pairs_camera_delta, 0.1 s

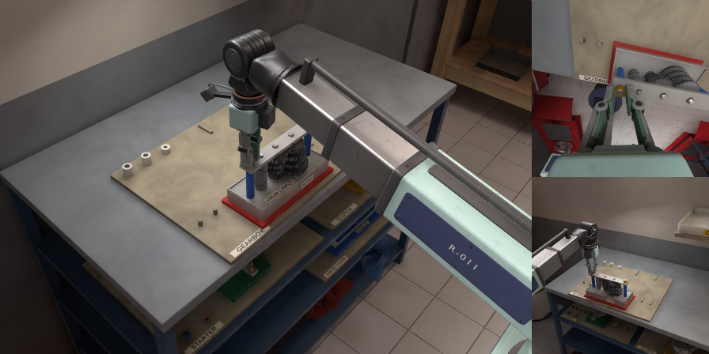R -32 -42 1049, -1 75 66, 47 -58 67, 16. Base. Camera 826, 1 -75 -66

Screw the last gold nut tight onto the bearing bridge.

rotation rx=+0.0 ry=+2.7 rz=+2.4 grip=-9 | base forward=+0 left=+0 turn_left=+0.0
